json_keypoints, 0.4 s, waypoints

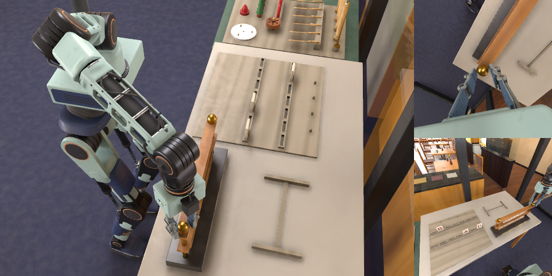R 401 -464 209, 0 0 -100, 66 75 0, 38. Base. Camera 565 -934 1145, -14 62 -77, 98 22 0
{"arm": {"points": [401.6, -463.8, 328.7, 382.3, -485.5, 208.7, 420.6, -442.0, 208.7]}, "base": [0.0, 0.0, 0.000]}

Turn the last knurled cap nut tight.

{"arm": {"points": [402.4, -461.1, 328.0, 407.6, -489.7, 208.1, 397.0, -432.7, 208.0]}, "base": [0.2, -0.1, 0.001]}
